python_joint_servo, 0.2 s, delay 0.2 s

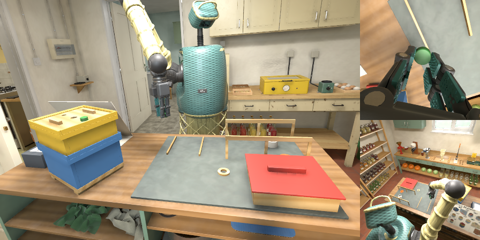R joints 155 19 15 122 -35 -43 83, 609 -200 210, 0 0 -100, 76 65 0, 26. Torso joints 608. Base. Camera 1518 -21 497, -94 -10 -34, -8 99 -7
arm.servo_j([2.714, 0.324, 0.266, 2.131, -0.603, -0.748, 1.456])
arm.gripper.move(0.026)
torso.move(0.608)
base.move(0.000, 0.000, 0.000)

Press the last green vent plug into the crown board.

arm.servo_j([2.760, 0.445, 0.185, 2.017, -0.635, -0.897, 1.297])
arm.gripper.move(0.017)
